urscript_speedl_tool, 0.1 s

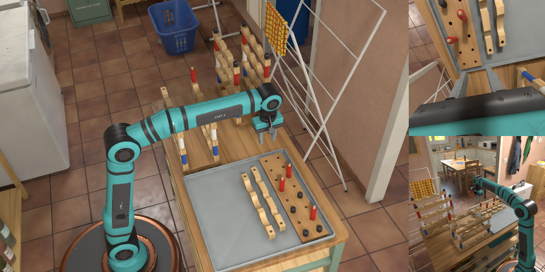R 145 1266 1205, 0 100 1, -96 0 -28, 42. Base. Camera 2300, -6 71 70, 100 8 0

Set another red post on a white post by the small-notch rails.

speedl(in_tool([0.156, -0.134, 0.104, 0.00, 0.00, 0.00]), a=5)
rq_move(158)
set_base([0.000, 0.000, 0.00])
